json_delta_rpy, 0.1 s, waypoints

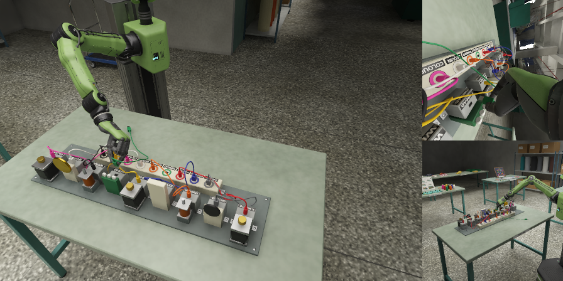R 623 -502 138, 40 -54 -74, 80 60 0, 3, tips 17 33 124, 16 58 125, 7 45 63, -11 44 56. Base. Camera 1342 -663 796, -58 49 -66, 65 76 -1

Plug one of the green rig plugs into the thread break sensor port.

{"arm": {"position": {"x": 4.3, "y": -4.0, "z": -4.6}, "rotation": {"roll": -5.7, "pitch": -1.6, "yaw": -1.4}, "grip": 0.00, "thumb": {"thumb_x": 0.5, "thumb_y": 14.0, "thumb_z": -4.5}, "index": {"index_x": 2.5, "index_y": -14.5, "index_z": -5.5}, "middle": {"middle_x": 0.0, "middle_y": 0.1, "middle_z": 0.0}, "ring": {"ring_x": 0.0, "ring_y": -0.9, "ring_z": -0.1}}, "base": {"forward": 0.1, "left": 0.0, "turn_left": 0.0}}
